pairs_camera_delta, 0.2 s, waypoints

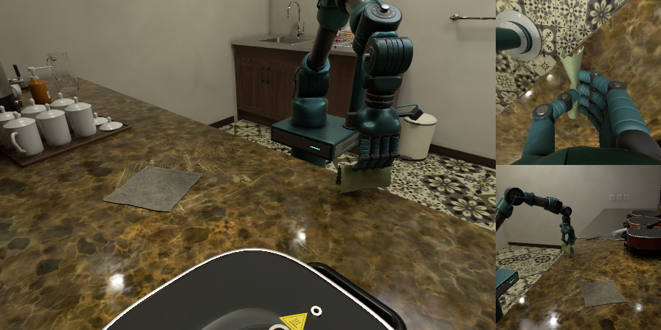R 292 -6 740, 3 88 48, 15 47 -87, 0, tips 0 -8 143, 35 7 145, 12 6 145, -12 6 145, -35 6 146. Camera 450, -3 -88 -48

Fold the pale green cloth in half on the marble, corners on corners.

position x=+19 y=-4 z=+5 rotation rx=+0.3 ry=+7.9 rz=+4.3 thumb thumb_x=+0 thumb_y=+1 thumb_z=+0 index index_x=+0 index_y=-1 index_z=+0 middle middle_x=+0 middle_y=-1 middle_z=+0 ring ring_x=+0 ring_y=-2 ring_z=+0 little little_x=+0 little_y=+0 little_z=+0
